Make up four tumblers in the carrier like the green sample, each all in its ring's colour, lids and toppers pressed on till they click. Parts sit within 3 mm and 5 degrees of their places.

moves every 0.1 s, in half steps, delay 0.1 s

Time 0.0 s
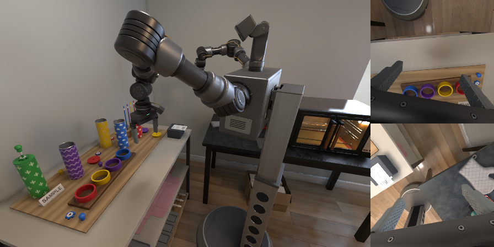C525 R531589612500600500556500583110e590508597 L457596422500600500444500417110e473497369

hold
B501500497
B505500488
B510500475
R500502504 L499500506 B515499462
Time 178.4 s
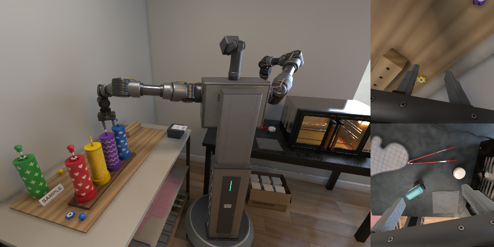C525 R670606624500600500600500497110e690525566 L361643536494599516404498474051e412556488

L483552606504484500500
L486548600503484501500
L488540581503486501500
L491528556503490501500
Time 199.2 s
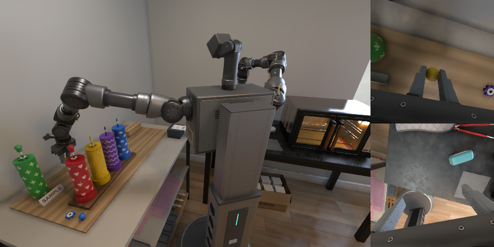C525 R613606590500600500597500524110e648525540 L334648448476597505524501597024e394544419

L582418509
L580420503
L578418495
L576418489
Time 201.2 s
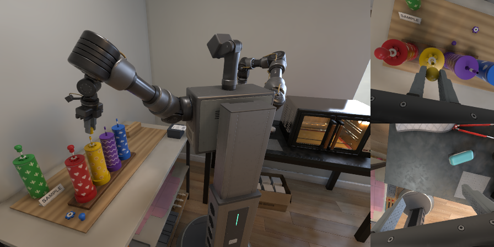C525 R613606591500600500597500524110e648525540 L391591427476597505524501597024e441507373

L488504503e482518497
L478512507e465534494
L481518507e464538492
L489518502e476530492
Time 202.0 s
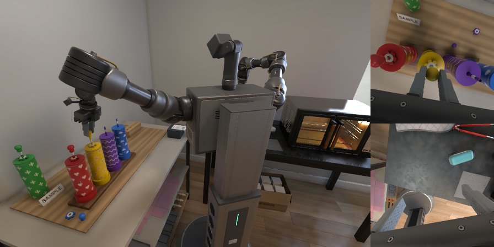C525 R614606590500600500597500524110e648525540 L388595428476597505524500597024e434516371

L500508500
hold
hold
hold
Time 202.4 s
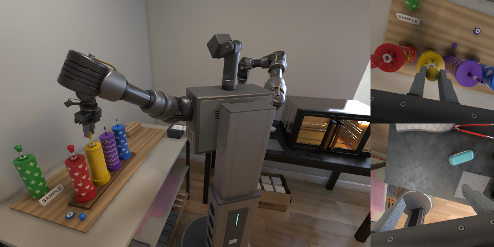C525 R613606590500600500597500524110e648525540 L388597428476597505524501597024e432518371

hold
L500506500
L498514501
L498516501
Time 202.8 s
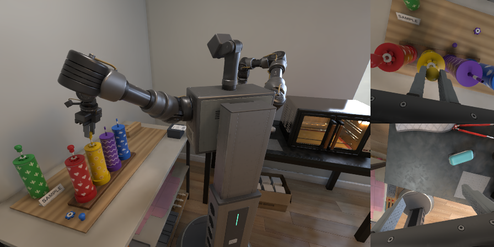C525 R614606590500600500597500524110e648525540 L388597428476597505524501597024e432518371

L500516500
hold
L500510500
hold
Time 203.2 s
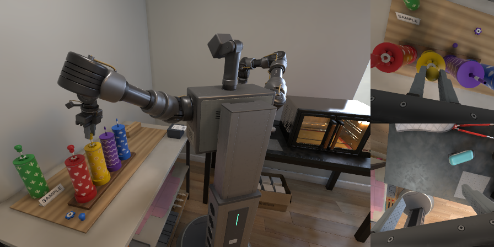C525 R614606590500600500597500524110e648525540 L388599428475597505523501597024e432519371

hold
hold
L500506500
L500502500502500499513
L498500501
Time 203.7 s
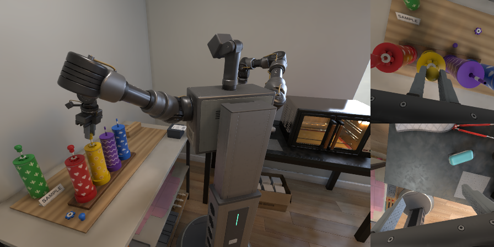C525 R614606590500600500597500524110e648525540 L388599428476597505523501597024e432519371

hold
hold
L503494501
L503474501
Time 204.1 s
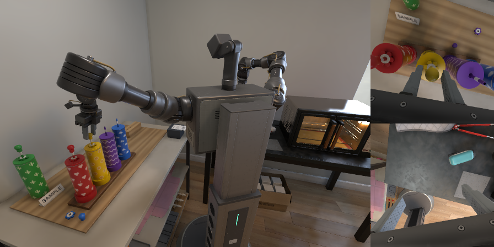C525 R613606590500600500597500524110e648525540 L388599428476597506523500597037e432519370

L501452502500500500514
L501436516500502500500
L502434539499506498500
L503456572499512498500
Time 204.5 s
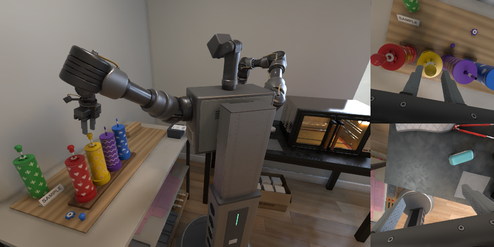C525 R613606590500600500597500524110e648525540 L388591429476597506524500597039e435514372

L501482597499516498500
L494498613499518498500
L487504613500518500500
L478522595500518500500
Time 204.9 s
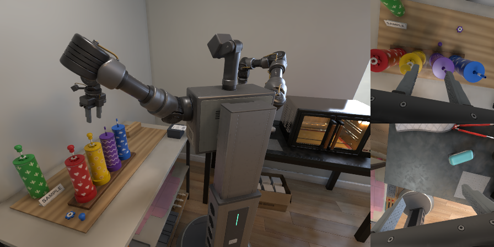C525 R614606590500600500597500524110e648525540 L388584447478597507534501594051e428508386

L470542576502516499500
L468570561502514499500
L467592557502512499500
L466604555500512500500
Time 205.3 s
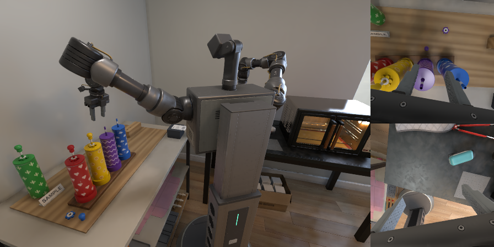C525 R614606591500600500597500524110e648525540 L383592464479597509544501590051e416512400

L465604553500512500500
L464604552500512500500
L460600549501512502500
L455600545501512502500
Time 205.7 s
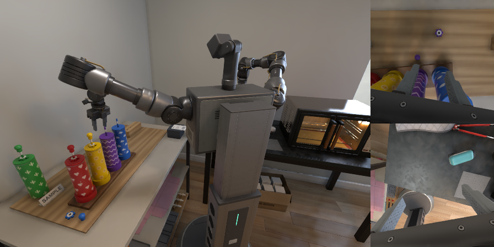C525 R613606591500600500597500524110e648525540 L376614475482598511552500586051e403525412

L452600543501512502500
L448600541500512500500
L444600538500512500500
L443592534501510502500
